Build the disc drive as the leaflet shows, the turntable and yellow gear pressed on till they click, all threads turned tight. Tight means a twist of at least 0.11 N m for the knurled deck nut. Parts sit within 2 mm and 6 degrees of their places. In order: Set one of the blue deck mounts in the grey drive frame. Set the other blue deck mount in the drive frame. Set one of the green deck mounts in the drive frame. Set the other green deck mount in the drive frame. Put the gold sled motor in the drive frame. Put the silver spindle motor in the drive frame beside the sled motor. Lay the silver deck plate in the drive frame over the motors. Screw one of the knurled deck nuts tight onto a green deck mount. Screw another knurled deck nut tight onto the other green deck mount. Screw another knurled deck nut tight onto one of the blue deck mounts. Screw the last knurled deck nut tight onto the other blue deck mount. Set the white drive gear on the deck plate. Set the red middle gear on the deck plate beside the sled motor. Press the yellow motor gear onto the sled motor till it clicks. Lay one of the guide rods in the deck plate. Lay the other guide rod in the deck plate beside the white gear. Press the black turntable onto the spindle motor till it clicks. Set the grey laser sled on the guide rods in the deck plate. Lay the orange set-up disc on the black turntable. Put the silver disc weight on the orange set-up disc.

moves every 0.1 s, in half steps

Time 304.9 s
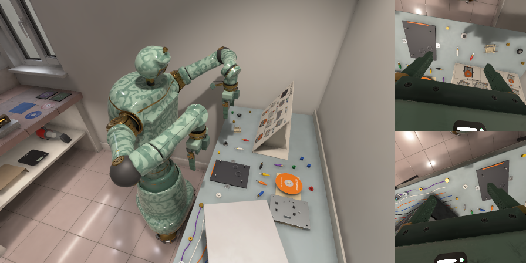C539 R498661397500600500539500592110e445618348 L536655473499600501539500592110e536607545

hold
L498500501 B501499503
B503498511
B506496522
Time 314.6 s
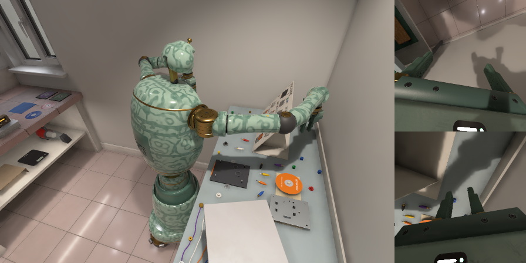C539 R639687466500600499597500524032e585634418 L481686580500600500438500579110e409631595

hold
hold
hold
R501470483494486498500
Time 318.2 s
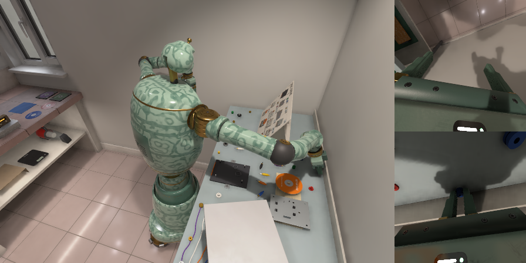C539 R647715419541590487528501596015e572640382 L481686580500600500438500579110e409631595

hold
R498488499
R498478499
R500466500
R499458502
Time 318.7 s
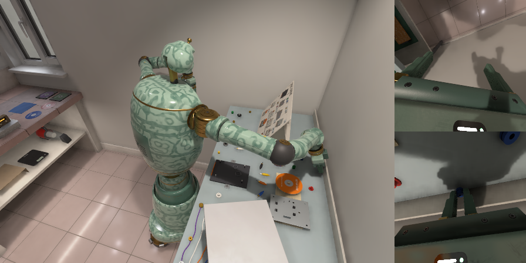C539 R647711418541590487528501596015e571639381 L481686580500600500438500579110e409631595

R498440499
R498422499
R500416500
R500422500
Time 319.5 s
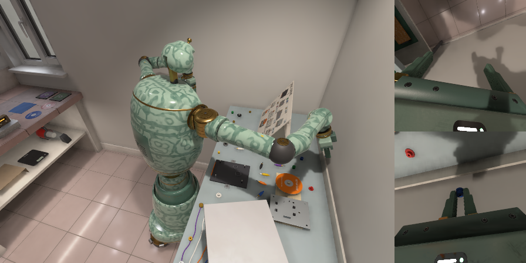C539 R647685419541590487528501596015e569634378 L481686580500600500438500579110e409631595

hold
R498500499 B500500499
B497501492
B492504478
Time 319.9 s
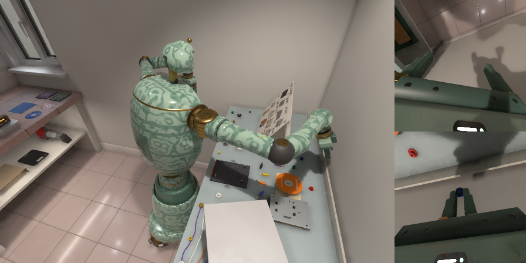C539 R646685415541590486530501595015e568634377 L482686580500600500439500580110e410631595

R498498499503500500500 B486507462
B481509449
B477511439
B474512431
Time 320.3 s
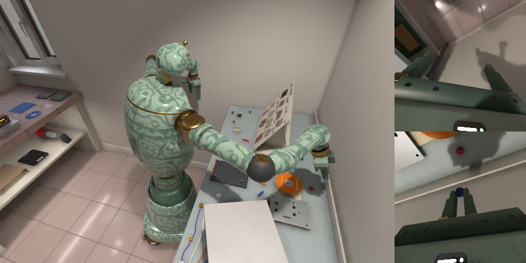C539 R627685384538590481544500590015e547634360 L491686572500600500453500588110e421631598

B473513428
B474513429
B476512434
B479510442
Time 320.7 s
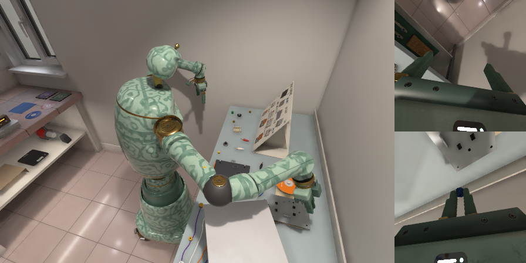C539 R600685351534590475560500580015e513634340 L500686561500600500469500595110e439631599

B483508454
B488505468
B494503484
hold
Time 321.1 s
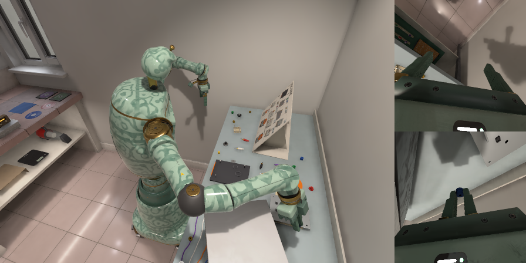C539 R582685335532590471568500574015e494634333 L504686554500600500479500598110e447631599

hold
hold
hold
hold
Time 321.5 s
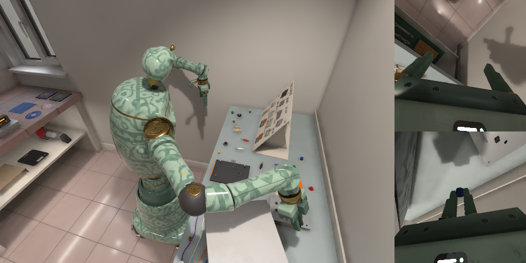C539 R582685336531590471568500574015e495634333 L504686554500600500479500598110e447631599

hold
R492474517
R482450535500502500500
R467446562
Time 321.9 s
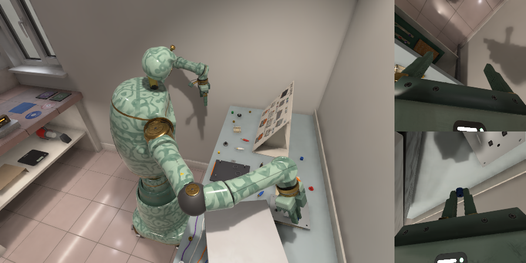C539 R580679341532590471568500573015e494633333 L505686554500600500479500598110e447631599

R454460584500504500500
R449476597500504502500
R448486601500504502500
R448494603
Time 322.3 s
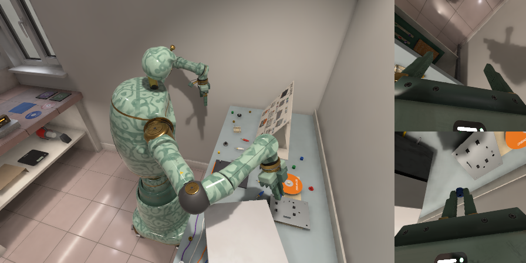C539 R570674361531590469570500571015e495632334 L505686554500600500479500598110e447631599

R446498603502504502500
R446502603502504502500
R448506603
R448516603500502500500
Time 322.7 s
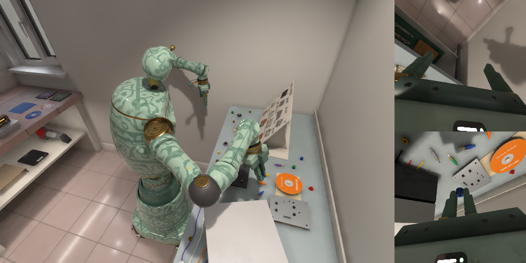C539 R559674383530590469571500570015e502630338 L505686554500600500479500598110e447631599

R449528599500504500500e556492541
R453548592502504502500
R459564581502504502500e556510550
R468580560e546518543
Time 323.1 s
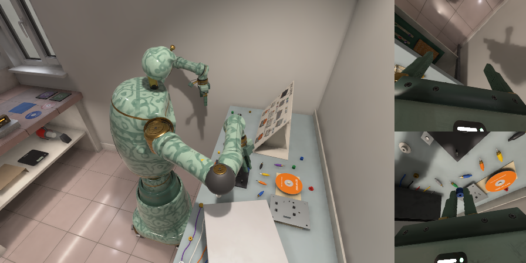C539 R550685401529590468573500568015e514630347 L505686554500600500479500598110e447631599

R479584540500502500500e534522532
R487576522502502500500e520524521
R494558509502502500500e510520510
R498532502
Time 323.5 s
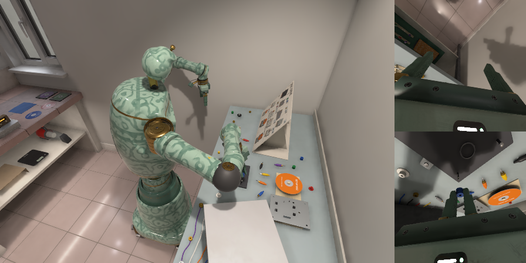C539 R548699405529590468574500567015e519635353 L505686554500600500479500598110e447631599

R498512500
hold
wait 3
R500500500
R500504500
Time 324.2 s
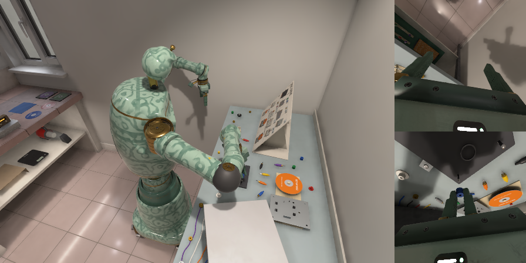C539 R548701405528590468574500567015e519636353 L505686554500600500479500598110e447631599

R500508502
R500508502
R498508500
R498510500
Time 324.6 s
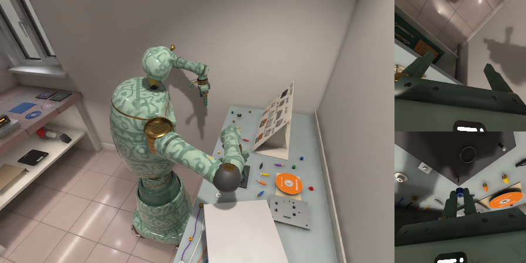C539 R548703406528590468574500567015e520636353 L505686554500600500479500598110e447631599

R498510500e503496505
R500510500e503492503
R500508500e503496505
R498510500
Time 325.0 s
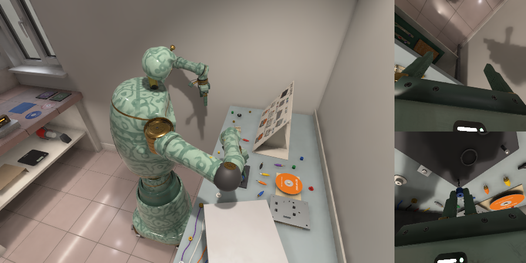C539 R548705406528590468574500567015e520636354 L505686554500600500479500598110e447631599

R498510500
R500508498
R500506500
R500506500
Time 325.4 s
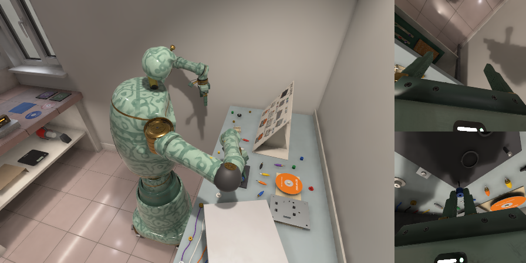C539 R548707405528590468574500567015e520637354 L505686554500600500479500598110e447631599

R498506500
R498506500
R500508500
R500508500
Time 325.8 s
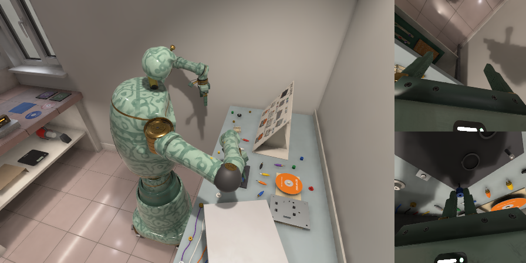C539 R548708405528590468574500567015e520638354 L505686554500600500479500598110e447631599

R500508500
R500508500
R498510500
R498510500
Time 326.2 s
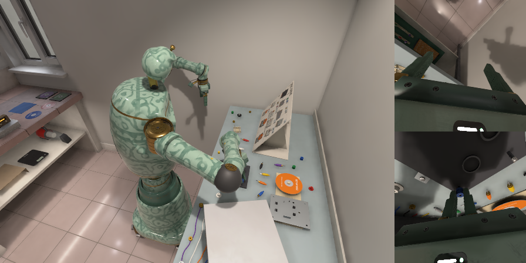C539 R548710405529590468574500567015e521639355 L505686554500600500479500598110e447631599

R500510500
R500508500
R498506500
hold
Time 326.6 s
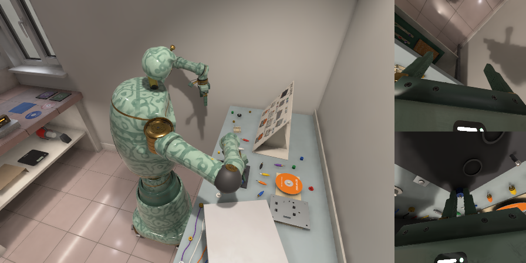C539 R548712405528590468574500567015e521640355 L505686554500600500479500598110e447631599

R500500500
hold
hold
R498500500500500500510
R498500500500500500506
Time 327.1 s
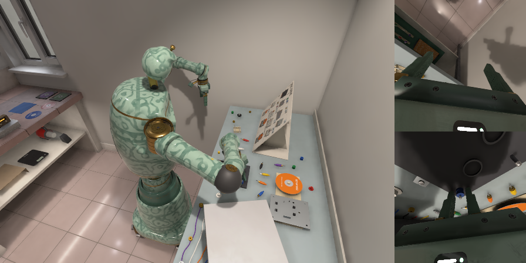C539 R547713405528590468574500567024e521640355 L505686554500600500479500598110e447631599

hold
R500498500
hold
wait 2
R500484500
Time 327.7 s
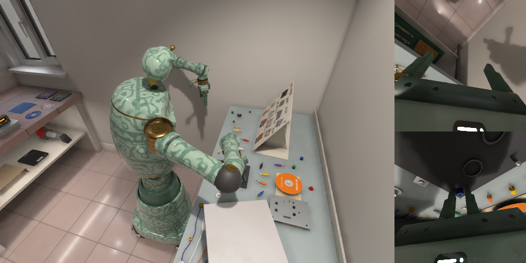C539 R548712405528591468574500567021e521640355 L505686554500600500479500598110e447631599

R500466498500502500500
R508452492505510503500
R521450480509520506500
R546458459514532509500
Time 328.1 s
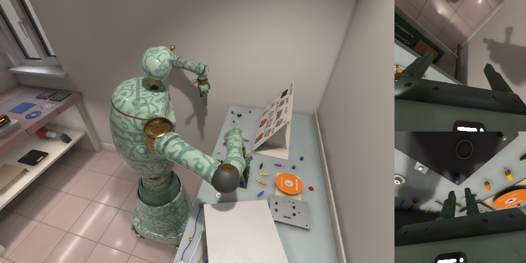C539 R551703403523593470581500559021e519636352 L504686554500600500479500598110e447631599

R568470444520538513500
R580484434522540513500
R585494433523540509500
R584498435523540507500
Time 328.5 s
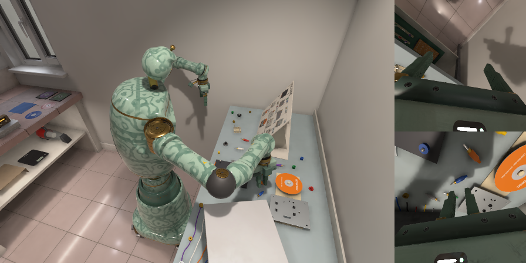C539 R568700389506598481595500533021e514635347 L505686554500600500479500598110e447631599

R584500435521540505500
R582502438520538502500
R574502445520534502500
R562502454516528500500
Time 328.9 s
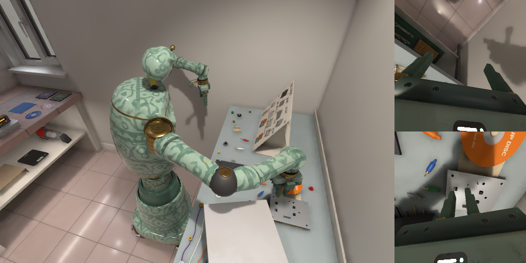C539 R584700376500600496600501506021e517637350 L505686554500600500479500598110e447631599

R547500465513522499500
R527500481506512499500
R510500494500504498500
hold
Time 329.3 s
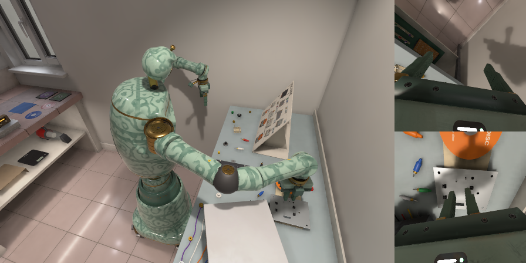C539 R589700373500600500600500498021e520638353 L505686554500600500479500598110e447631599

hold
B500500501
B502498508
B506494522
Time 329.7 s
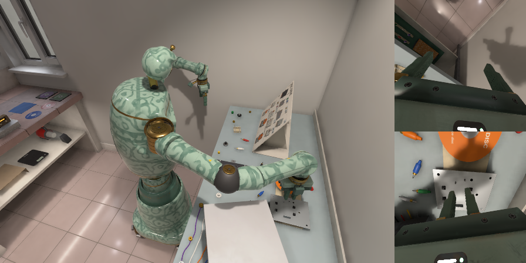C539 R591700375501600500600499500021e521638354 L503686555500600500478500597110e446631599

B510489538
B514485552
B516482562
B518481569
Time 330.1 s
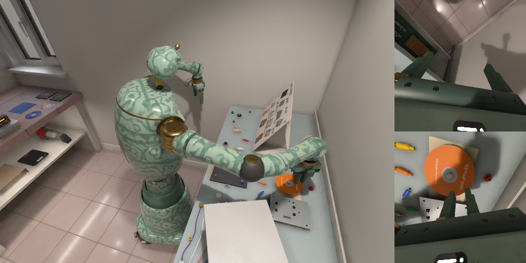C539 R610700397500600500599500516021e541638364 L495686561500600500462500593110e433631596

B519480572
B519480571
B518482565
B516484556
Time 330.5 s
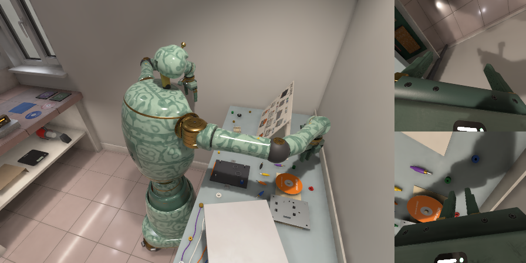C539 R628701430500600500594500535021e568638384 L482686567500600500445500583110e414631588

B512487545
B508491531
R497498498 B504496515
hold
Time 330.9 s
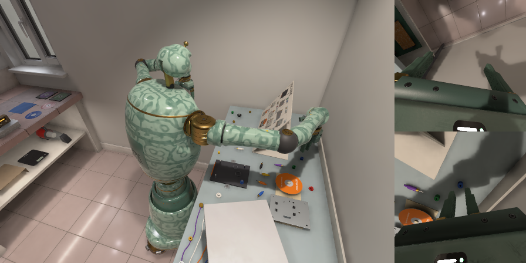C539 R633701443500600500591500542021e579638395 L477686569500600500438500579110e406631583

hold
hold
hold
R503514497500516500511
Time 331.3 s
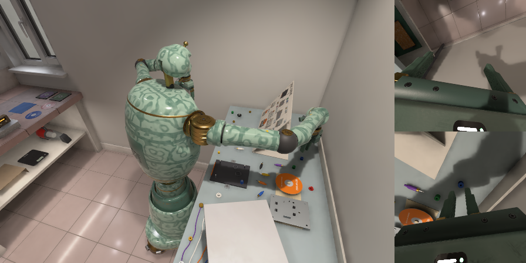C539 R633701443501600500591500541021e579638394 L477686569500600500438500579110e406631584

R503530493500532500500
R502536494500536500500
R501530496500532500500
R500516500500518500500
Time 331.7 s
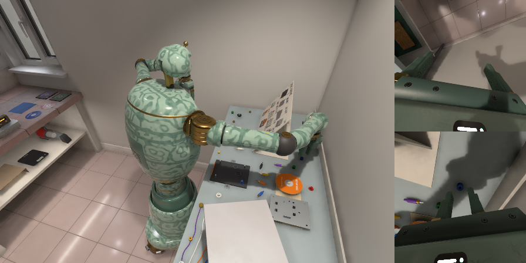C539 R634708442500600500598500518032e579641395 L477686569500600500438500579110e406631584

R500506500500506500500
hold
R498498499
R498498499
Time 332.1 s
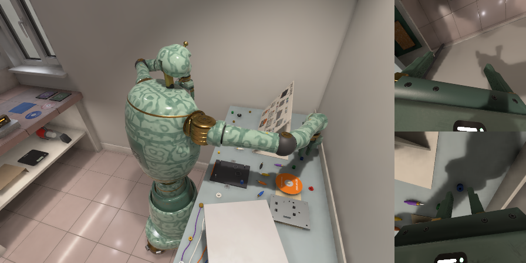C539 R634708442500600500598500517032e579642395 L477686569500600500438500579110e406631584

R498502499
R500516500
R499532502498500499500
R497536500
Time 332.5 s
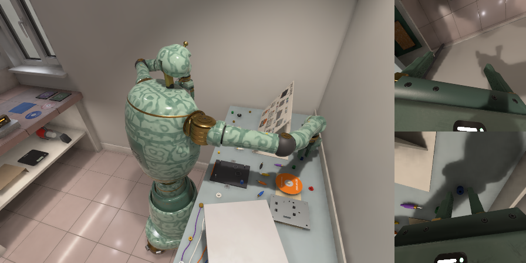C539 R633713442501600499598500517032e579643396 L477686569500600500438500579110e406631584

R498528499
R498514499
hold
hold
R500500500500500500480
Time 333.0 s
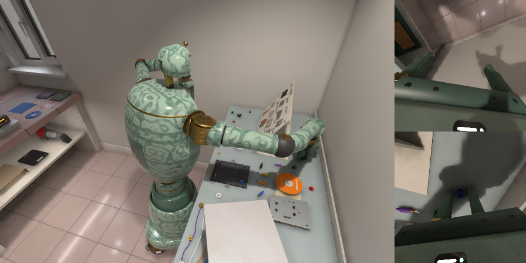C539 R633715442501600499598499517032e579645396 L477686569500600500438500579110e406631584

hold
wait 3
R500498500500500500495
hold
hold
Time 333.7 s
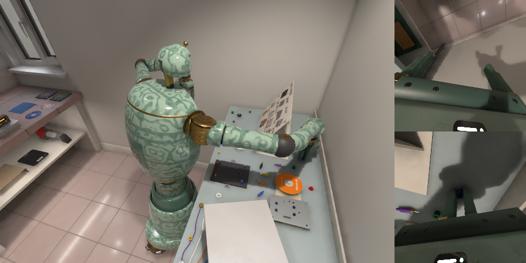C539 R634715442501600499598500517015e579645397 L477686569500600500438500579110e406631584

hold
R498490499
R498482499
R500474500
R500468500
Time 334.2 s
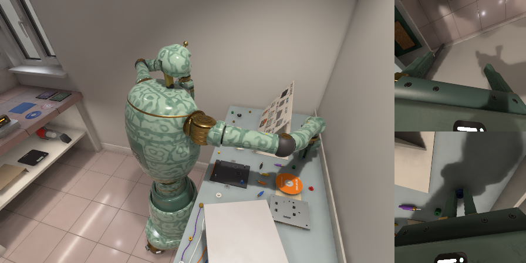C539 R633713442501600499598499517015e579644396 L477686569500600500438500579110e406631584

R498458499
R498448499
R498450499
R498458499
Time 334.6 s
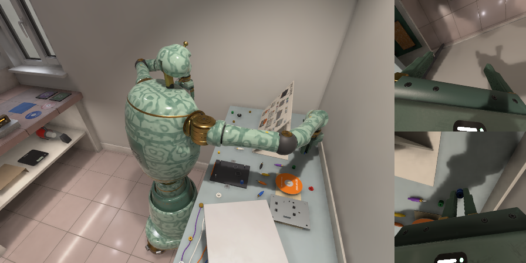C539 R633703442501600499598499517015e579639395 L477686569500600500438500579110e406631584

R500476500
hold
hold
hold
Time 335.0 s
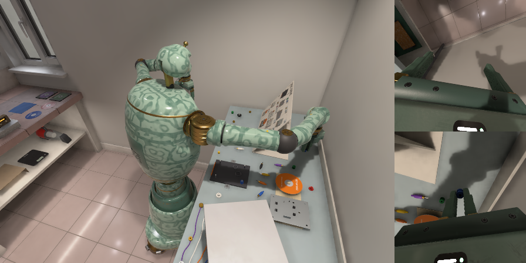C539 R634700442501600499598500517015e579638395 L477686569500600500438500579110e406631584

B497501495
B489502481
B479505463
B472507450
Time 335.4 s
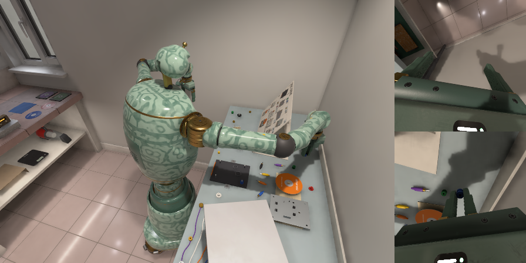C539 R629700430500600498599500512015e572638386 L480686566500600500443500582110e409631584

R495496497 B470508446
B473507452
B481505467
B492502486
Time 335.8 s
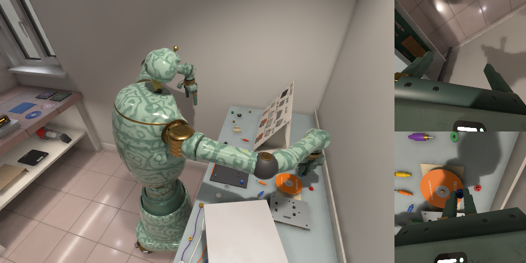C539 R614699401501600499600499498015e551638365 L484686555500600500454500589110e418631583

hold
hold
hold
hold
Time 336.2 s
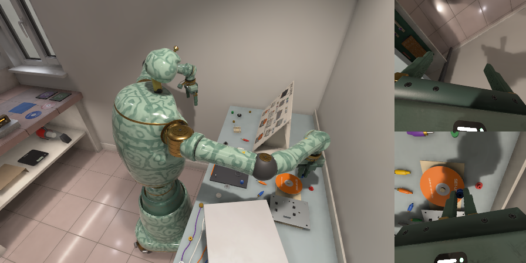C539 R614700401500600499600500498015e551638365 L485686556500600500455500589110e418631584

hold
hold
R476490512
R447482524
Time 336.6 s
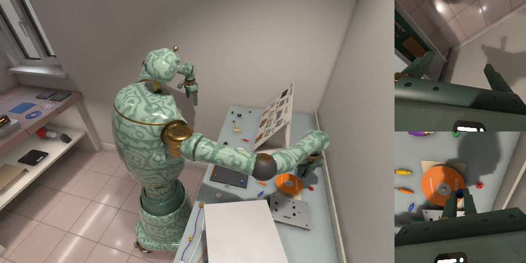C539 R612699402500600499600500498014e551638364 L485686555500600500455500589110e418631583

R423482534500502500500
R411490541
R404496545
R402498546501502503500
